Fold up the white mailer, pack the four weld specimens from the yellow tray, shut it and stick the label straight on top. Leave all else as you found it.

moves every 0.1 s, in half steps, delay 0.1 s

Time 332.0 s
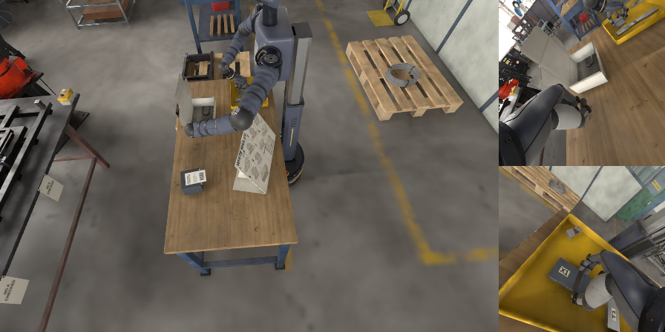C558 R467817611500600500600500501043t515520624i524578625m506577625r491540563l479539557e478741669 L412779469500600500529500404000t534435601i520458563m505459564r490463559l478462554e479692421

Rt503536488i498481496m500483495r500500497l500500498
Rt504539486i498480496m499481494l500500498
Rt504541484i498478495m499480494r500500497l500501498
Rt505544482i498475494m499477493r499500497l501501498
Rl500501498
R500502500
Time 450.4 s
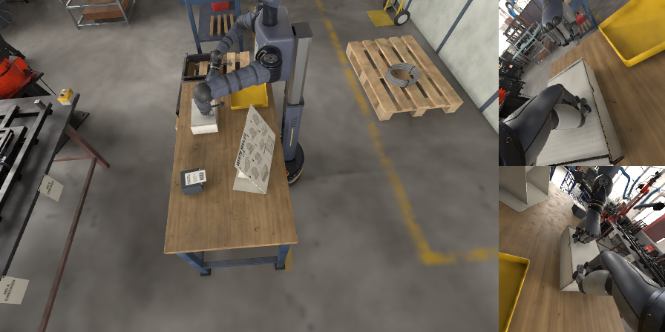C558 R423794579494598484467482407000t535565602i521542564m506540564r490538559l478538554e475732674 L417805532500600500527500404000t535434602i520458564m505460564r490463559l478462554e436693463

hold
R500500500
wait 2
R490480497491504511500 L498454500
R480460496480510522500 L494406497
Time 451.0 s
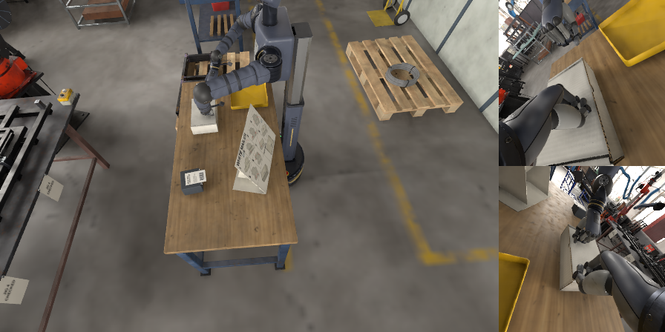C558 R423793579493598483467481407000t535565602i521542564m506540564r490538559l478538554e476732675 L417804532501600500527500404000t535435602i520458564m505460564r490463559l478462554e436690463

R480458496475514526500 L488388497t499500499
R480466494475514528500 L486390497t499499499
R479472492475512528500 L480390494e531430471
R477480492475514528500 L479392490e538442462
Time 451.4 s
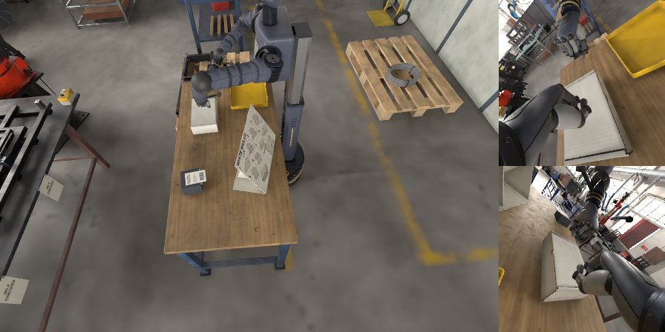C558 R417784577471590467465458416000t535565602i521542564m506540564r490538559l478538554e482732677 L414780531500600500527500404000t534436602i520458564m505460564r490463559l478462554e441671459

R477486492475514526500 L477392492e540450462
R479486492477514526500 L479392492
R477486494477514528500 L479394494
R477490494475514528500 L480404494
